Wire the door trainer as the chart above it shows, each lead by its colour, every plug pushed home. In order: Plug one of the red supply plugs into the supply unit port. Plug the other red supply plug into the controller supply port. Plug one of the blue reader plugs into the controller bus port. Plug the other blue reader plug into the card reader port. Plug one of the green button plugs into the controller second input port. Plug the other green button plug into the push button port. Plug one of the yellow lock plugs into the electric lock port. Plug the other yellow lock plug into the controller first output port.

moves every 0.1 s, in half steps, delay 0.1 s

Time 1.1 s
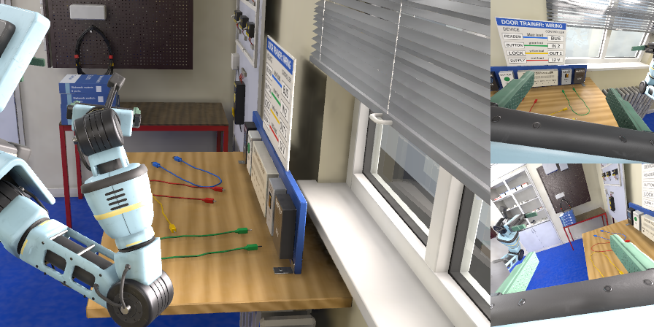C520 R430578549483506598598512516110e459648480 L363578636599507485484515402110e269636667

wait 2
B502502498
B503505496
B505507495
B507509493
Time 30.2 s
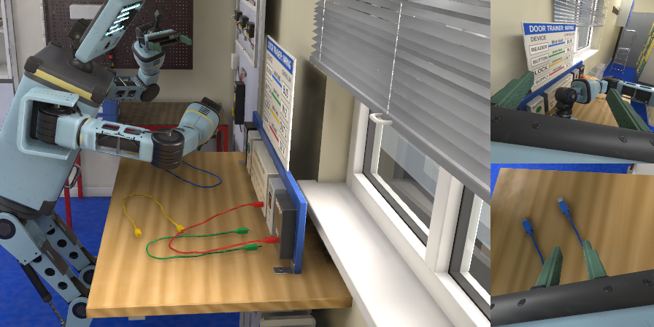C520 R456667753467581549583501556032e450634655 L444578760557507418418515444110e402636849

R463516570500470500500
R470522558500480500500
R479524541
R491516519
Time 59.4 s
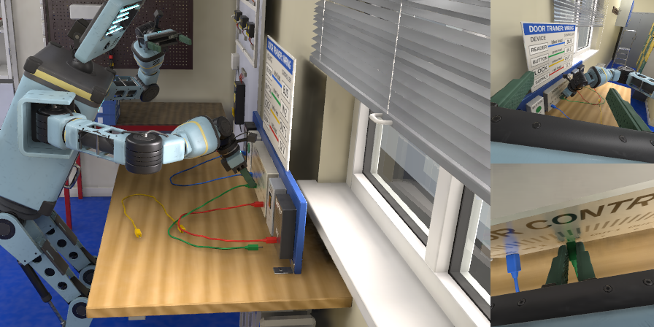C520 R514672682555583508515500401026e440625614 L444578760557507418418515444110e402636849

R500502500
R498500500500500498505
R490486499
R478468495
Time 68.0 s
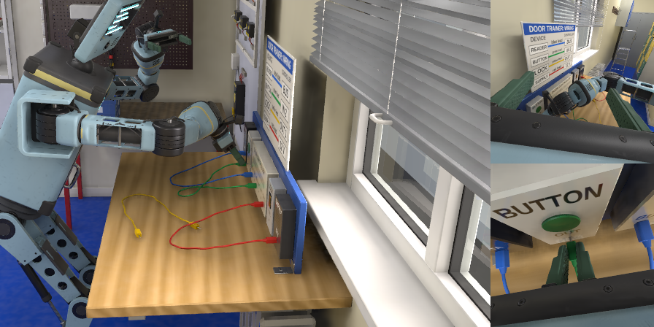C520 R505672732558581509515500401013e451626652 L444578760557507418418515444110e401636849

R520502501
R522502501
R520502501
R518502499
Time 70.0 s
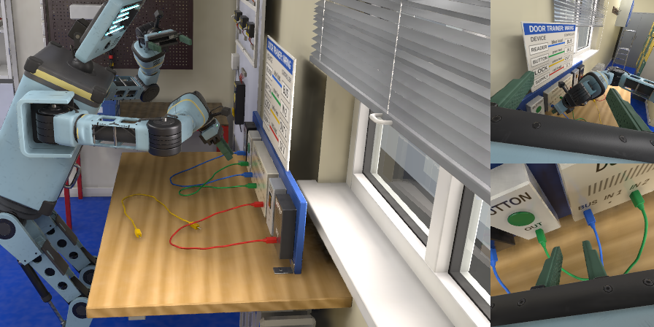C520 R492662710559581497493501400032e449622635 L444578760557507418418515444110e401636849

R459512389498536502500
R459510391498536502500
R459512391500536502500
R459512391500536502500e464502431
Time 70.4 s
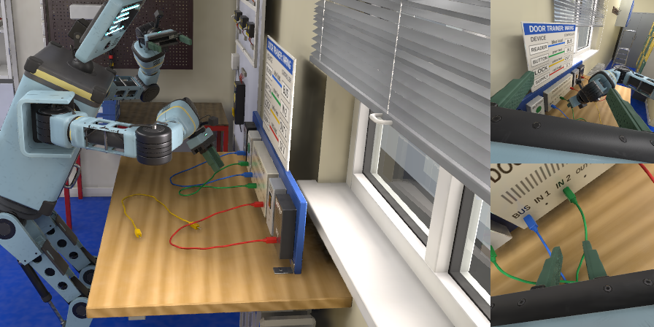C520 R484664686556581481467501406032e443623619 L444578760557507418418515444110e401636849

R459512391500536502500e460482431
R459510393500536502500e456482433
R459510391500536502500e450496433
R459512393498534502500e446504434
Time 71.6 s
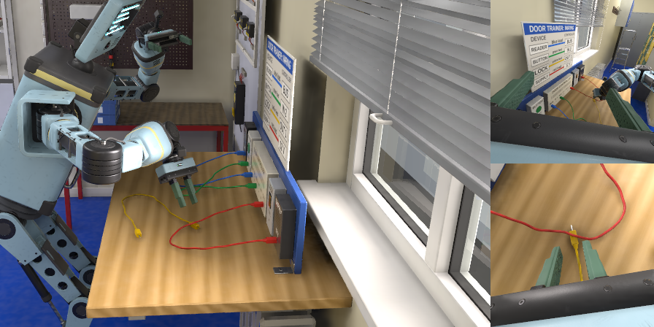C520 R467673639540582459428500430032e417623589 L444578760557507418418515444110e401636849

hold
R511498487500500500497
R526496472500500500490
R541498451502500500500
R550506439502498502500
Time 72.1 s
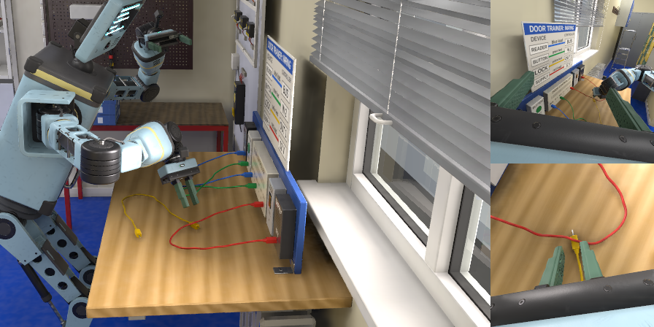C520 R471672635540582459429500430022e414623587 L444578760557507418418515444110e401636849

R537532456
R515556483
R500558500
R491544509e506508504
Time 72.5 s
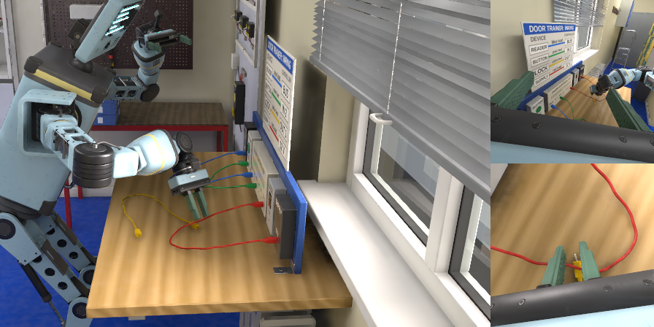C520 R478680628539583460429500430022e413626586 L444578760557507418418515444110e401636849

R485524517
R481508521
R479502521
R483502517
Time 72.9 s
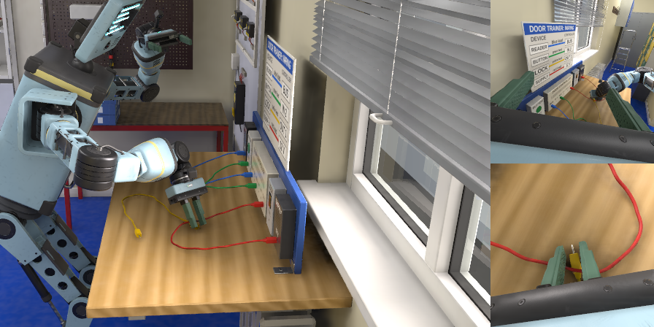C520 R474685632540583460429500430022e414627587 L444578760557507418418515444110e401636849

R491504509
R498506504
R500506500500500500500
R500504500
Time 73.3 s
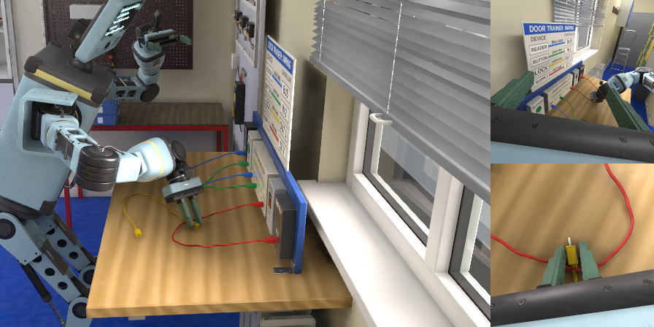C520 R472686633539583460429500430022e414627587 L444578760557507418418515444110e401636849

hold
R500500500500500500478
hold
hold
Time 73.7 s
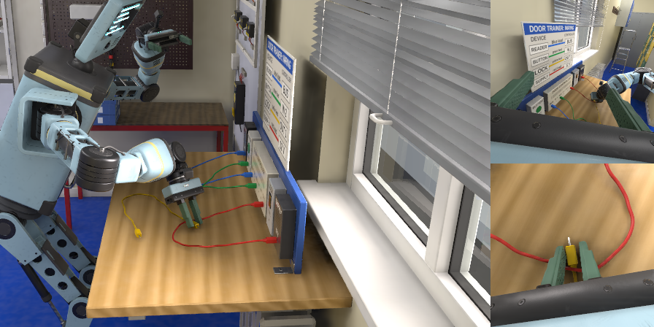C520 R472686633540583460429500430013e415627587 L444578760557507418418515444110e401636849

hold
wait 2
R498482500
R498460500
R500434502
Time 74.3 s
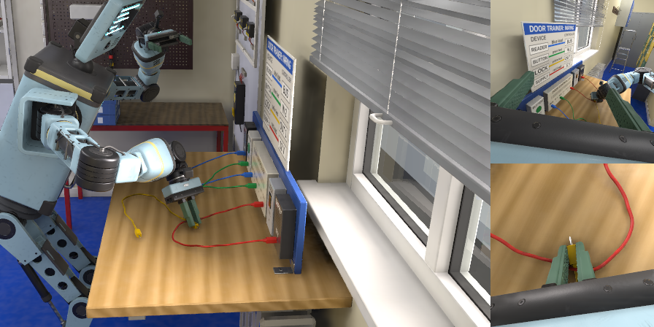C520 R472683633540583460429500430013e414626587 L444578760557507418418515444110e401636849

R504416500500498500500
R512416495500490500500
R523432487500480500500
R533462480500472500500
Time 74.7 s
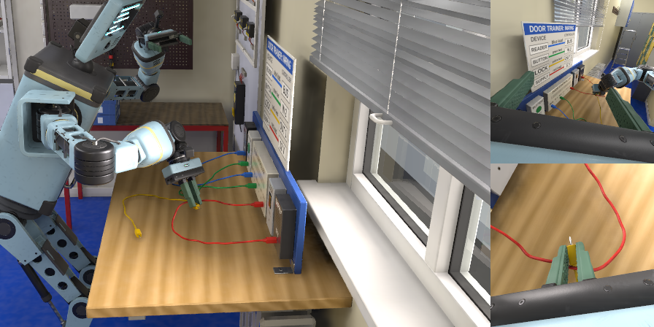C520 R474666633542583462433500426013e412621585 L444578760557507418418515444110e401636849

R538490476500468500500
R540502477500466500500
R540502477500464498500
R540502479502464498500
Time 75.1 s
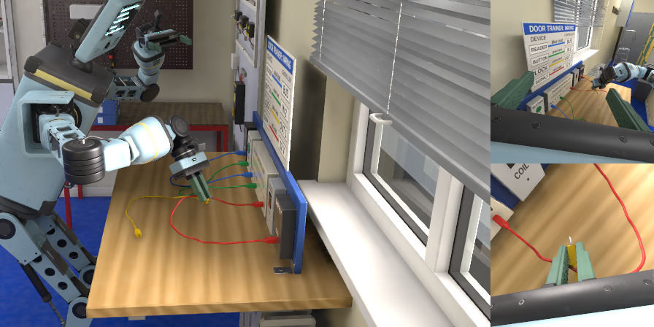C520 R483664628550583473453500412013e405621582 L444578760557507418418515444110e401636849

R538504478502464500500
R538504478500466500500
R538504478500466498500e484494493
R537504480500464498500
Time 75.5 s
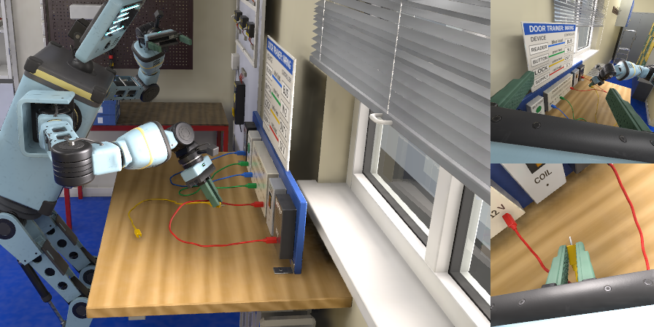C520 R491664624555582488478500402013e401621580 L444578760557507418418515444110e401636849

R537502480500464500500
R538504478500464500500
R541510481500466498500
R553528487500476498500
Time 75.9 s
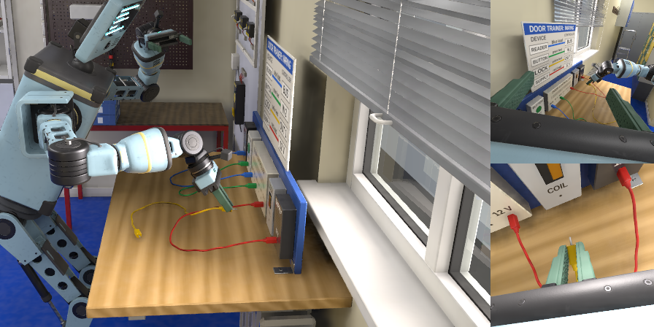C520 R500665619557582503505500400013e401621580 L444578760557507418418515444110e402636849

R564544498500486500500
R560536504
R544516505
R522502503
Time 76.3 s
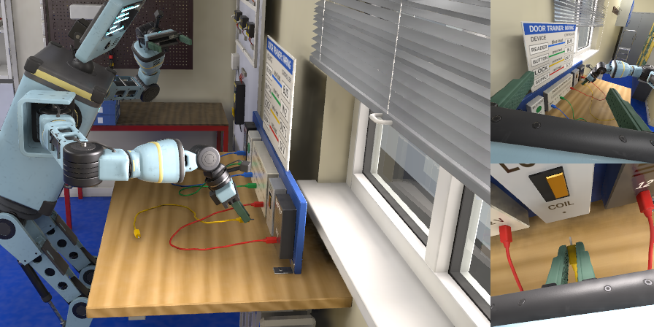C520 R513672619556582509514500401013e410623584 L445578760557507418418515444110e402636849

hold
hold
hold
R492512501
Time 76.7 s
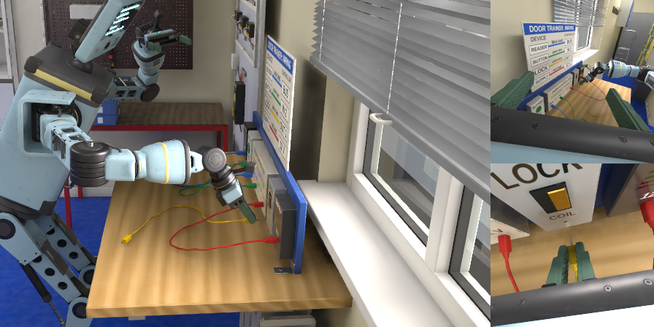C520 R514672619557582508514500401013e411623585 L444578760557507418418515444110e402636849

R484526501500498500500
R480542499
R480550499500500502500
R488542499
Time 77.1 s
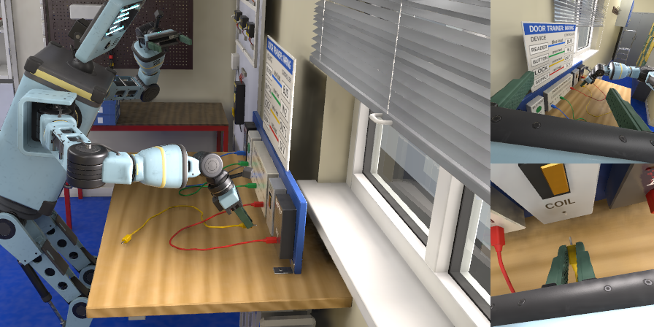C520 R511679619556582509515500401013e408625584 L444578760557507418418515444110e402636849

R498526500500500500519
R500512500
hold
R500500500
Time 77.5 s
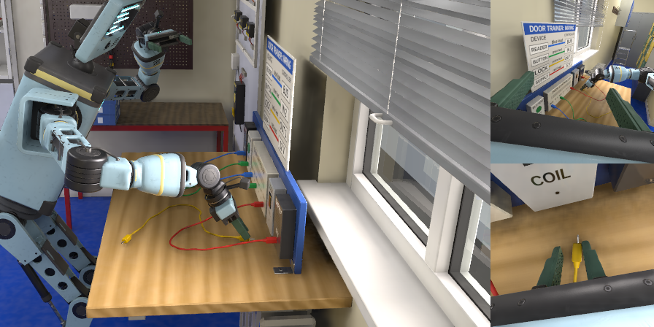C520 R510684619556582509515500401032e408626584 L444578760557507418418515444110e402636849

R500498500
R494492500
R488482499e488488493
R480470499e485484491
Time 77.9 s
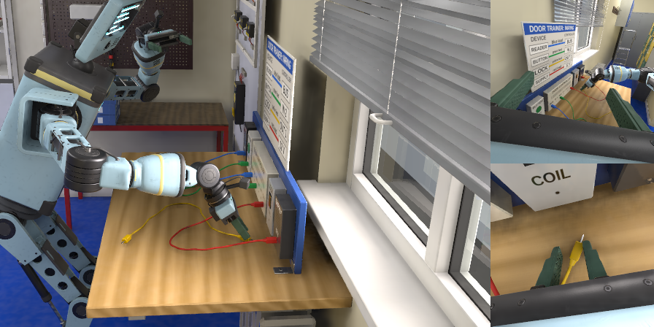C520 R509683619556582509515500401032e407625583 L444578760557507418418515444110e402636849

R474462496
R476468496
R484476499
R492488499
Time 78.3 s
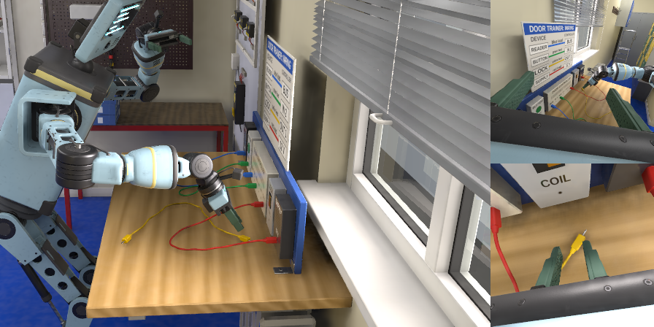C520 R504676618556582509515500401032e403623580 L444578760557507418418515444110e401636849

hold
hold
hold
R502500502500506500500
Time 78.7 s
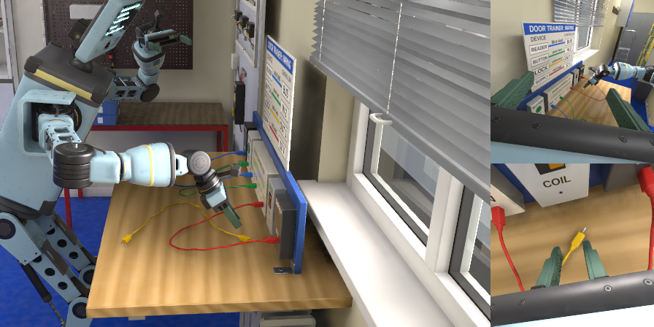C520 R503675618556582509515500401032e402623580 L444578760557507418418515444110e401636849

R502500502500514500500
R502498504500522500500
R500498504500530500500
R500498504500534500500
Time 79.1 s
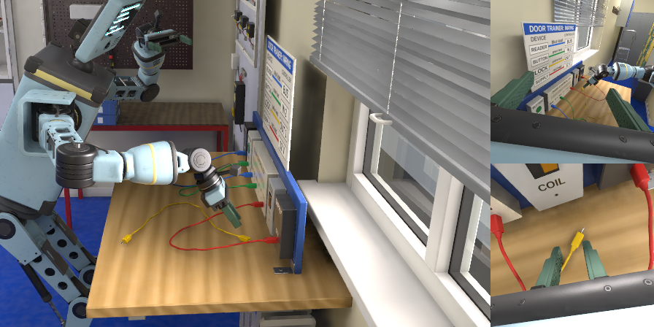C520 R504675619557582500499500400032e404623581 L444578760557507418418515444110e401636849

R502500504500534502500
R502500504500534502500
R500498504498536500500
R498498506498536500500
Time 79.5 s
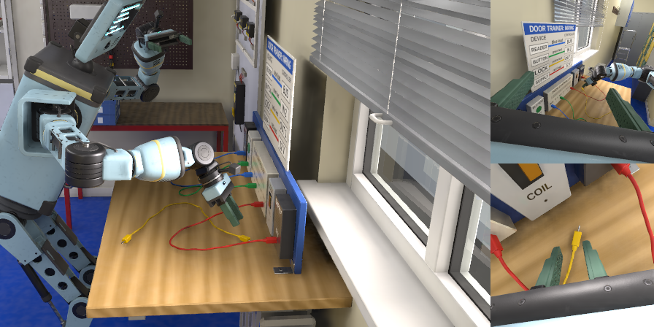C520 R504674620554583485473500404032e410624584 L444578760557507418418515444110e401636849

R498500506500536500500e533494520
R500500504500534500500
R504502500500532500492
R519522489500526502500
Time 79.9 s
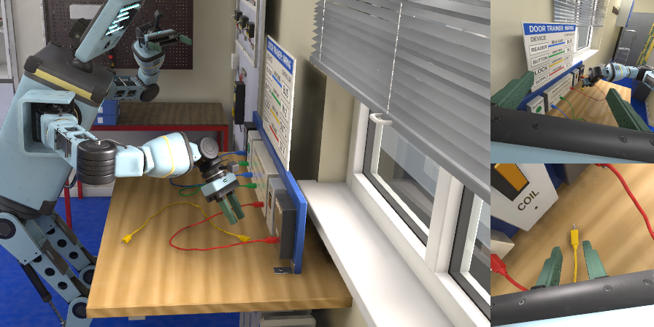C520 R504675620548583472449501414032e416623588 L444578760557507418418515444110e401636849

R532540476500518502500
R525548480
R515542489498502500500
R506526494
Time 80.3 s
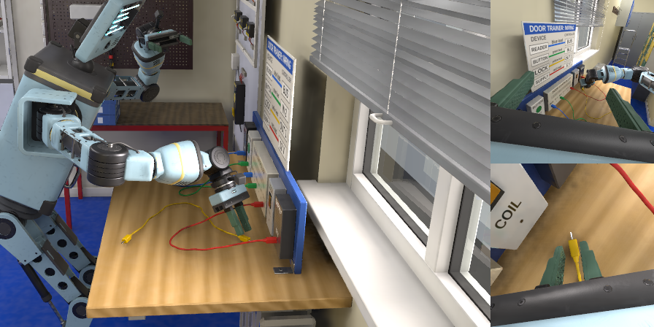C520 R509684617545583467442500419024e421626592 L444578760557507418418515444110e401636849

R502512498
R500504500
R500502500
R500502500500500500476
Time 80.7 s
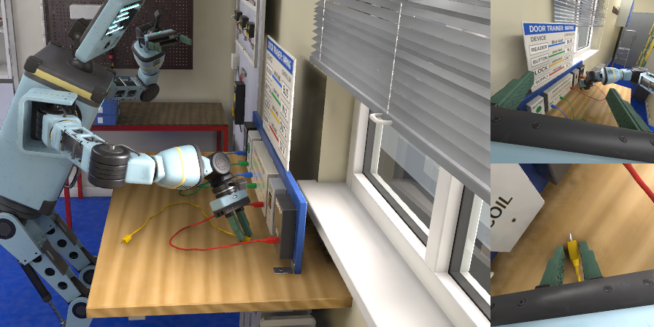C520 R510685617545583467442500419024e421627592 L444578760557507418418515444110e401636849

hold
hold
hold
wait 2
R500480502
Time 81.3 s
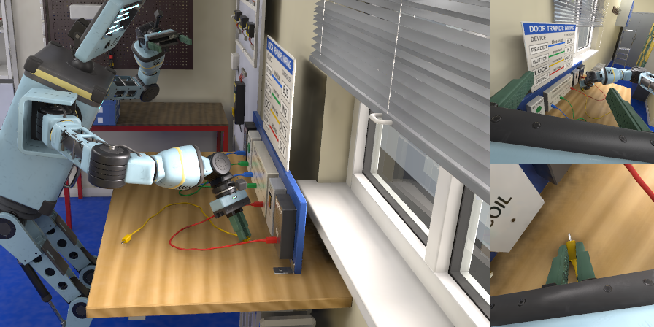C520 R510686617545583467442499419013e421627592 L444578760557507418418515444110e401636849

R500456502
R500426500502500500500
R500408500502498500500
R496416502500486500500e485468487
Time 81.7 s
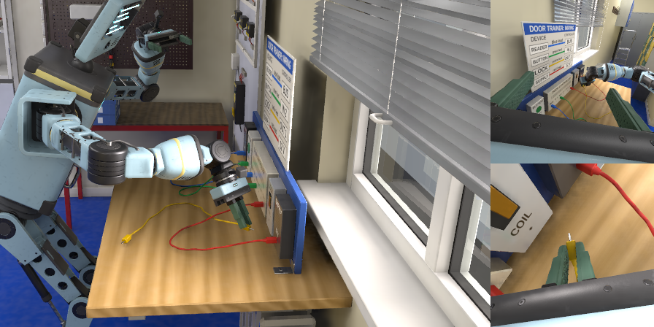C520 R510671617545583468442500418013e420623591 L444578760557507418418515444110e401636849

R492442501500474500500
R490472501500466500500
R490494501502462500500
R488504501502462500500
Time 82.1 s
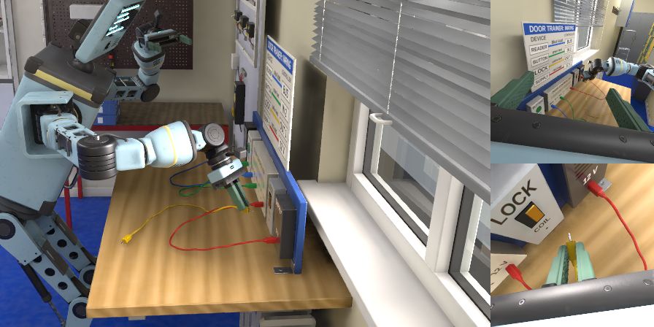C520 R507663617552583479463500407013e413620586 L444578760557507418418515444110e402636849

R488504501500462500500
R486504503500462500500
R486504503500462500500
R486504503502462500500
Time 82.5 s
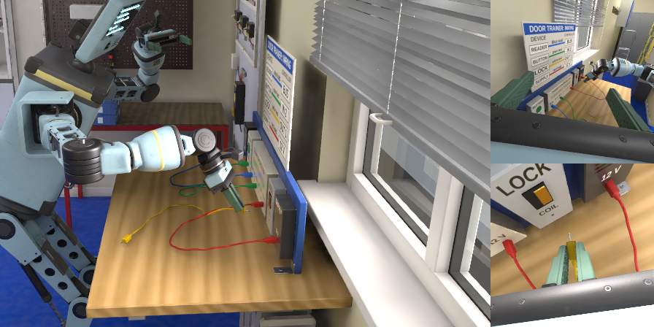C520 R504664618556583495491499400013e406621582 L444578760557507418418515444110e402636849

R492508503502464500500
R516528505500472500500
R542546509500480500500
R551538509500490500500e539504521
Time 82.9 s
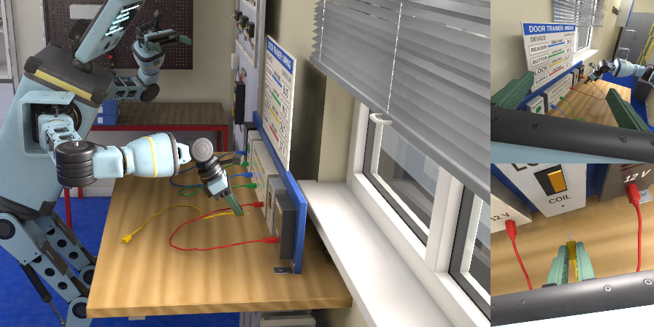C520 R507670619555583508513500401013e406623582 L444578760557507418418515444110e402636849

R544520505
R524504502
R506502500
hold
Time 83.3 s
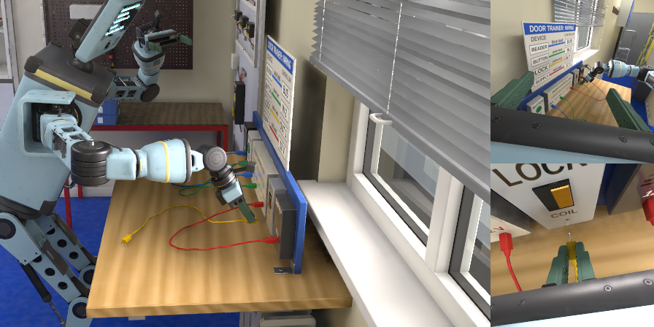C520 R513672620555583508514500401013e411623585 L444578760557507418418515444110e401636849

hold
R502500500
R506500500
R512500501
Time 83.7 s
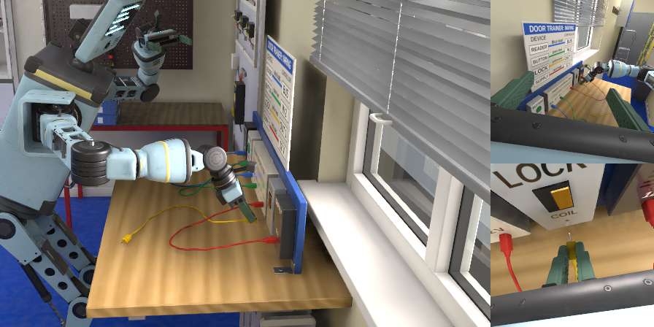C520 R514672620555583508514500401013e412623585 L444578760557507418418515444110e401636849

R518500501
R520498501
R520498503
R520500503
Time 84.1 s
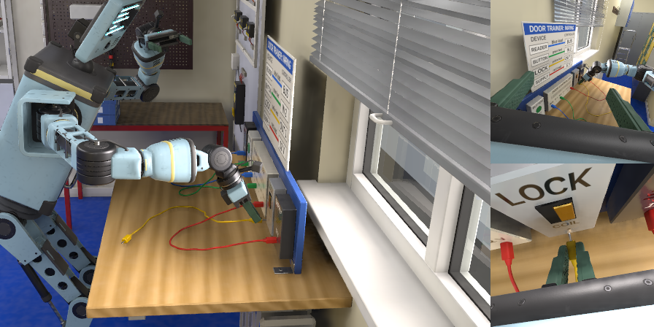C520 R518672620555583508514500401013e415623588 L444578760557507418418515444110e401636849

R520500503
R520500503
R522500503
R520500503
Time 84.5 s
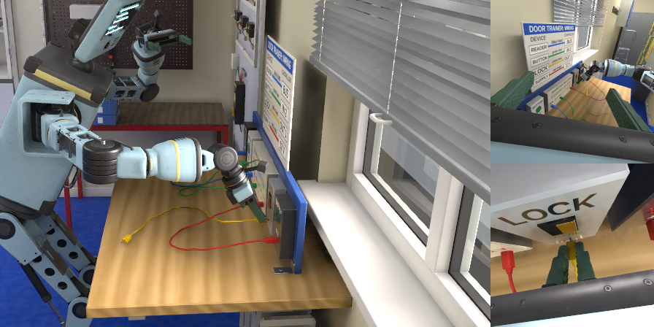C520 R521672621554584508514500401013e418623590 L444578760557507418418515444110e401636849

R520500503
R520500503
R516500503
R518500503
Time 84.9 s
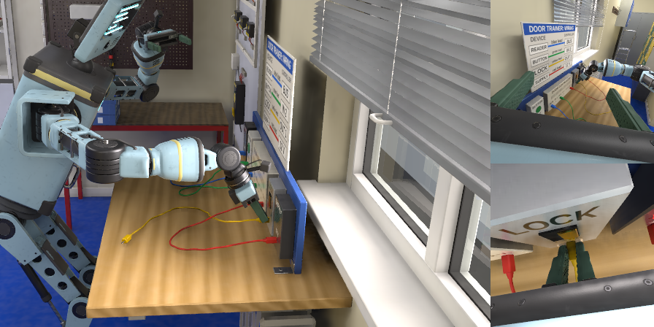C520 R522672621554584508514500401013e420623591 L444578760557507418418515444110e401636849

R520500503
hold
hold
R512500503
R504500502500498494514
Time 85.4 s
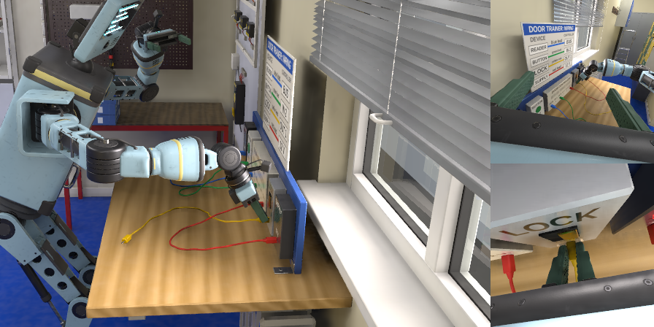C520 R522672621553584508514500401013e420623591 L444578760557507418418515444110e401636849

hold
hold
hold
R496498498500500500505
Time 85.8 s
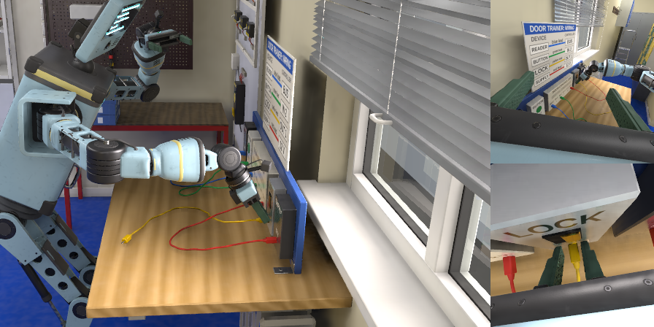C520 R523672621555583508515500401027e419624591 L444578760557507418418515444110e401636849

R488484497
R478466499502502500500
R458454497504508502500
R444454500505514508500
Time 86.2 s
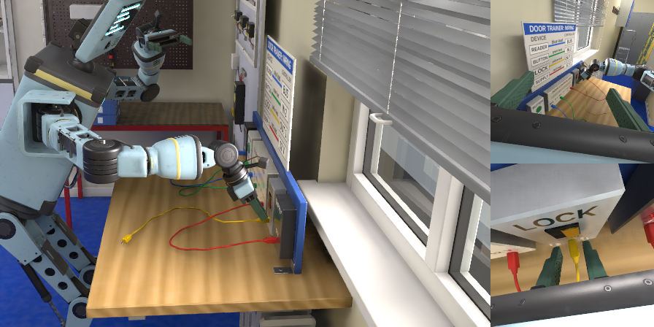C520 R519667621555583508514501401032e415622587 L444578760557507418418515444110e401636849

R446478502507522513500
R453508507509528517500
R455522507507532518500
R454518505507534516500
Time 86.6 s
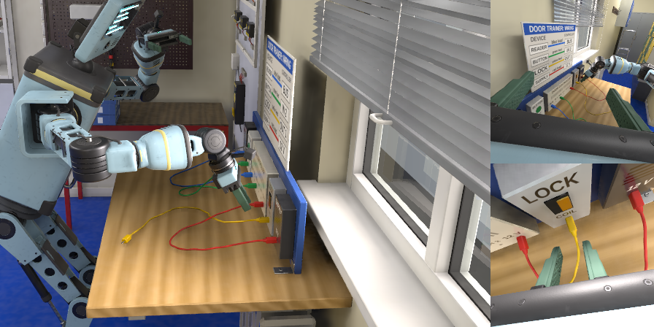C520 R508664621548588504495506400032e411621585 L444578760557507418418515444110e401636849

R450510505505534514500
R446506502503534514500
R446504502503534514500
R446504500503536514500
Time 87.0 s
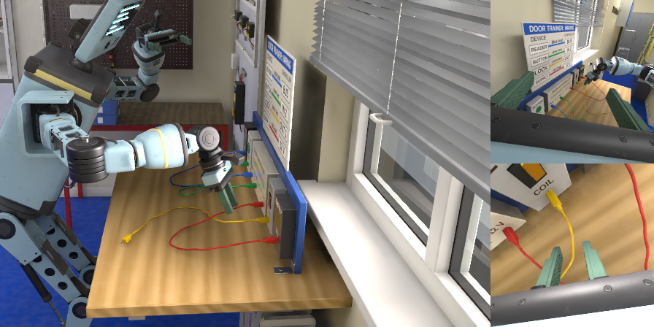C520 R496666622537593495469508405032e409620584 L444578760557507418418515444110e401636849

R446504500499536512500
R446504500497536510500e488492493
R444504498497536510500
R444502498497536510500
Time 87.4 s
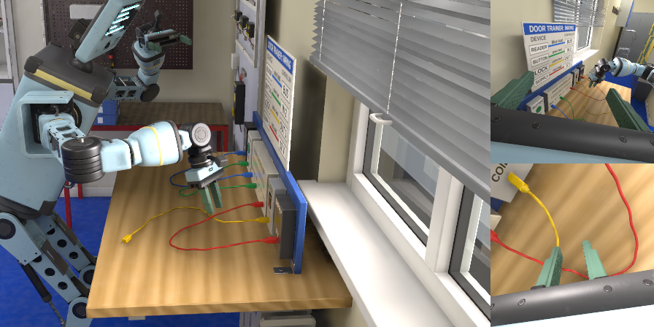C520 R484667621527595486444504418032e406619582 L444578760557507418418515444110e402636849

R444502498495536508500
R446502498493536508500
R444502496492536505500
R444502496490536503500
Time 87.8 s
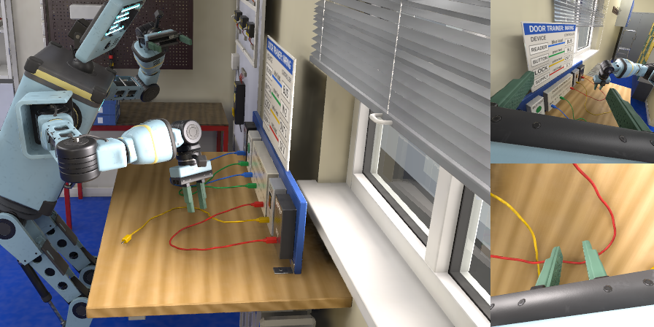C520 R472668620517596476423498436032e404620581 L444578760557507418418515444110e402636849

R446502496490536503500
R446500496490536501500
R446500494488534499500
R446500494486534499500
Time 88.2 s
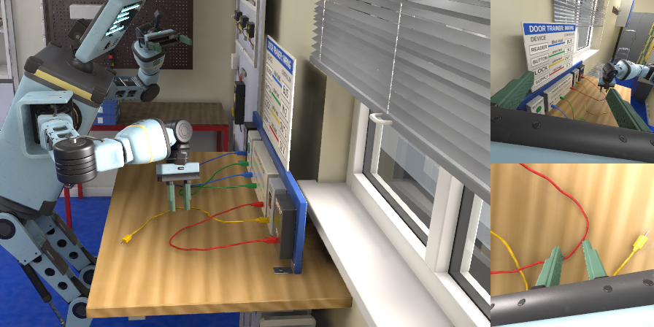C520 R460668619508593465409493460032e402620580 L444578760557507418418515444110e402636849

R446500494486534497500
R446500496486534495500
R448498495486532495500e494494498
R448498495484532493500e496480498
